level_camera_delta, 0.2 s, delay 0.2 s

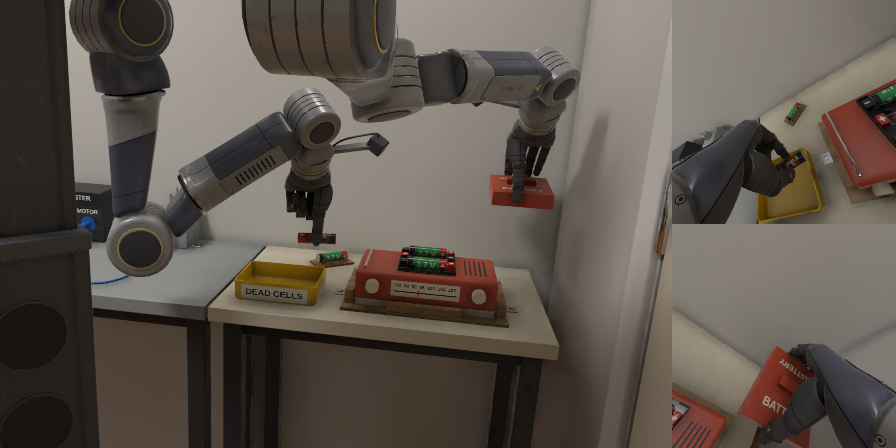R 326 203 1092, 1 100 9, 17 -9 98, 96, tips 15 -11 123, 21 113 120, 4 112 123, -13 111 120, -28 103 103. L -19 288 1026, 0 100 0, 4 0 -100, 4, tips 15 -34 124, 17 -60 125, 6 -45 62, -10 -43 56, -22 -42 51. Base. Camera 395, 1 25 97, 100 -5 0

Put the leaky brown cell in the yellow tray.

R500500499500500500497t496541500i500473506m501478502r501484504l500501499 L444528502501493500496t505471488i503526487m500500500r500500500l500500500 B500500500
